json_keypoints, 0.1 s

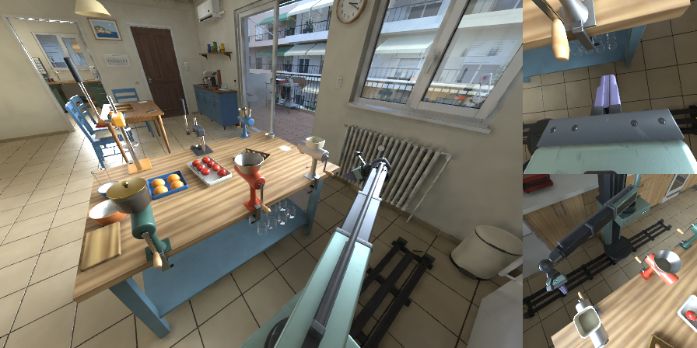R 409 -775 887, 71 -1 -71, -1 -100 0, 0. Base. Camera 27 118 1448, 68 -49 -55, -58 -81 0
{"arm": {"points": [323.8, -773.9, 972.1, 408.6, -765.1, 887.1, 408.4, -785.1, 887.1]}, "base": [0.0, 0.0, 0.000]}

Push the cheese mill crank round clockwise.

{"arm": {"points": [323.6, -773.8, 966.2, 408.8, -765.0, 881.5, 408.5, -785.2, 881.6]}, "base": [0.0, 0.2, 0.000]}
